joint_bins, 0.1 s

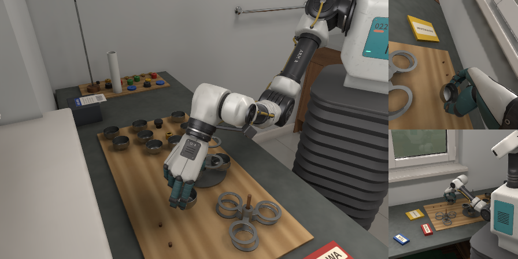R joints 39 8 82 5 -80 -15, 630 -303 863, 3 -18 -98, 98 17 0, 48, tips 15 15 124, 24 78 125, 7 77 125, -10 40 59, -21 40 54. Torso joints 304. Base. Camera 1007 -39 1320, -72 -46 -52, -53 85 0

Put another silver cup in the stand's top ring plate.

121 128 147 121 114 140 87 128 128 128 128 128 128 128 128 128 128 128 128 128 128 128 128 128 128 128
